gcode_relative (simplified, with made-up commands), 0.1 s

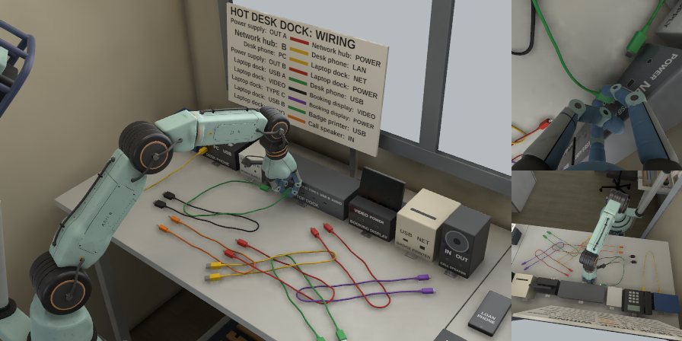R 612 -162 44, 14 1 -99, 99 0 14, 25, tips 0 28 102, 13 9 148, -14 10 148. Base. Camera -504 -1129 1179, 59 56 -58, 65 -75 -7

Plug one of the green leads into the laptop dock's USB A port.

G91 G1 X-1.6 Y0.4 Z1.0 A-0.3 B1.5 C-0.5 S9.3
M100 (index) -2.0 -2.9 -1.7
M100 (middle) 4.0 -3.1 -1.7
